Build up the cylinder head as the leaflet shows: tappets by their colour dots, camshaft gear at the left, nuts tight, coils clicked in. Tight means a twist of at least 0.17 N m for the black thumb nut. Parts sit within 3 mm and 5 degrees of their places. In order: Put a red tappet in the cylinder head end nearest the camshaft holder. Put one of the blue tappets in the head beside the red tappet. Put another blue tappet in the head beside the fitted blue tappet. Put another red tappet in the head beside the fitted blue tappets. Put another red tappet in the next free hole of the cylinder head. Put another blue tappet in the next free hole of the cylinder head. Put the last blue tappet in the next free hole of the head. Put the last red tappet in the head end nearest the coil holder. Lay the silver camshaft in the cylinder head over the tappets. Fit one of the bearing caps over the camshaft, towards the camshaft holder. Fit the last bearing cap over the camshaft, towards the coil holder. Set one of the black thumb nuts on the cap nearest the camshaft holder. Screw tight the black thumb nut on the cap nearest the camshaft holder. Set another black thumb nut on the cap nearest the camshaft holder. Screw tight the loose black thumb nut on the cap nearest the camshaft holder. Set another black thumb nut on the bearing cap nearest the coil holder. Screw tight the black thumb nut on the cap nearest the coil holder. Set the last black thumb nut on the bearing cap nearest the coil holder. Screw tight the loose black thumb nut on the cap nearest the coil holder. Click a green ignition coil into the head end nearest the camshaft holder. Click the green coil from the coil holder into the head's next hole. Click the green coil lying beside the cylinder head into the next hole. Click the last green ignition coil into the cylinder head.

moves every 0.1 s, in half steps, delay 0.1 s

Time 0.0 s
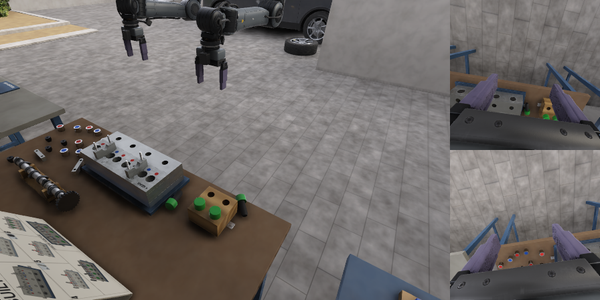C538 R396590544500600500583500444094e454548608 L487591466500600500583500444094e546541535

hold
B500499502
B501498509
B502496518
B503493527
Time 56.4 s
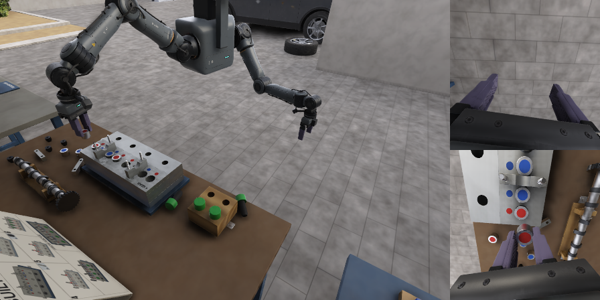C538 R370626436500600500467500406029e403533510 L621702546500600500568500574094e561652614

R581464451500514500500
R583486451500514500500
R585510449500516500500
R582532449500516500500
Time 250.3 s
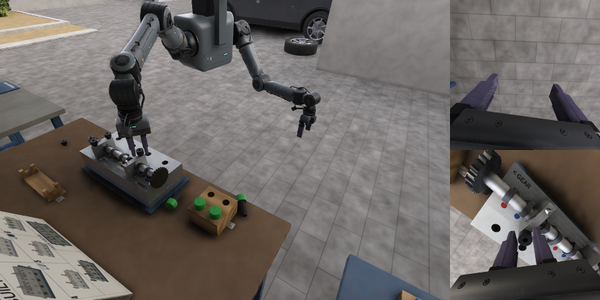C538 R428628409500600500405500468024e437540492 L619698547500600500568500574094e559648616

hold
R500500500500508500500
R500500500500540500500
R501500498500574500500
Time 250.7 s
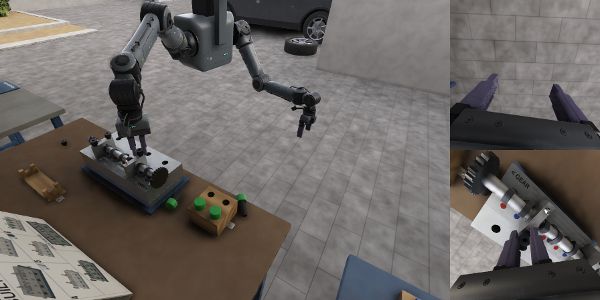C538 R428628409500600500403500475021e437540492 L619698547500600500568500574094e559648616

R501500498500590500500
R500500500500592500500
R500500500500588500500
R500500500500582500500
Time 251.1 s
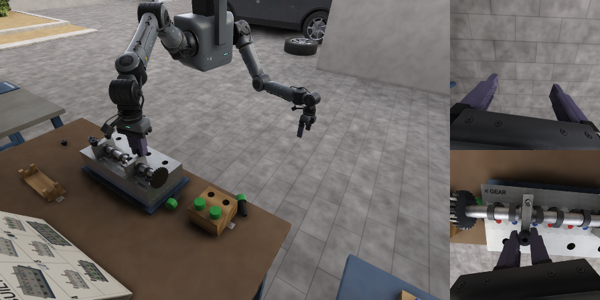C538 R428628409499600500408500540021e435539492 L619698547500600500568500574094e559648616

R501500498500578500500
R501500498498578499500
R501500498498578499500
R500500500500574500500
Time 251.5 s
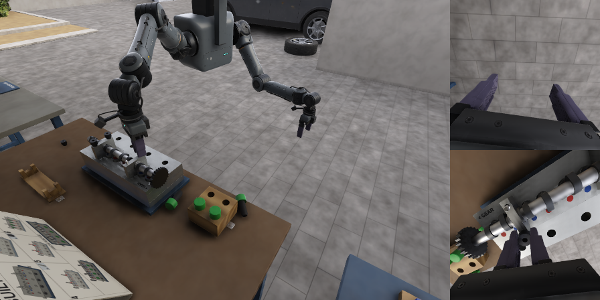C538 R428628408500600500447500585021e433540492 L619698547500600500568500574094e559648616

R500500500500548500500
hold
hold
R500500500500502500510
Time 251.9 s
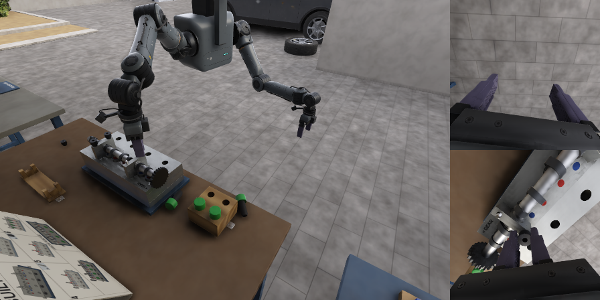C538 R428628409500600500472500596023e432541492 L619698547500600500568500574094e559648616

hold
hold
hold
hold
hold
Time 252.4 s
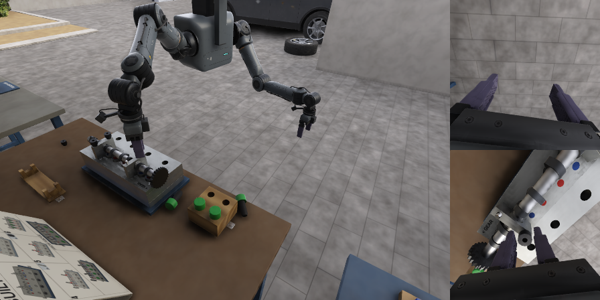C538 R428628409500600500472500596033e432541492 L619698547500600500568500574094e559648616

R500496500
R499478502
R491458505500498500507
R465456519500488500500
R439468534500480500500
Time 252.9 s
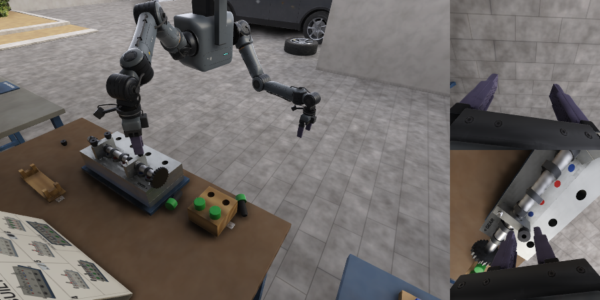C538 R427623409500600500472500596033e431539493 L619698547500600500568500574094e559648616

R419484546500476500500
R411496553500474500500e462462536
R410500554500472500500
R410500552500472500500
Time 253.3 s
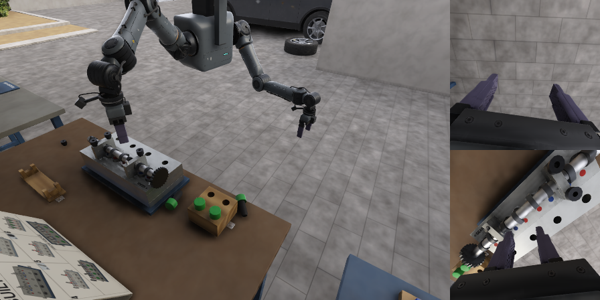C538 R411619418500600500455500590040e423530501 L619698547500600500568500574094e559648616

R411500550502472501500
R410500552502472501500
R410500552500472500500
R410504552500472500500
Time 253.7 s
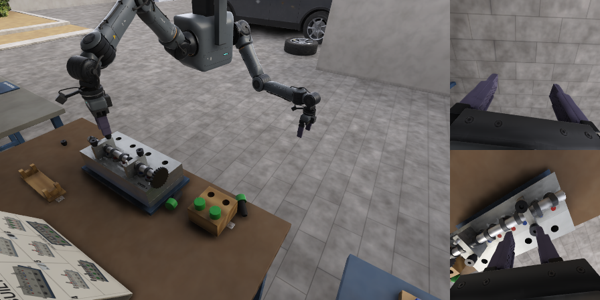C538 R391619430500600500437500578040e416525508 L619698547500600500568500574094e559648616

R411514550500472500500
R414526550502472501500
R418536548502474501500
R419542546500474500500
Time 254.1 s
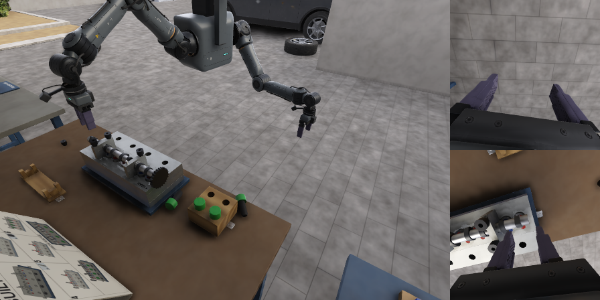C538 R371622441500600500422500562040e409524512 L619698547500600500568500574094e559648616

R419546546500476500500
R419548546500476500500
R420548545499474502500
R422550546499474502500
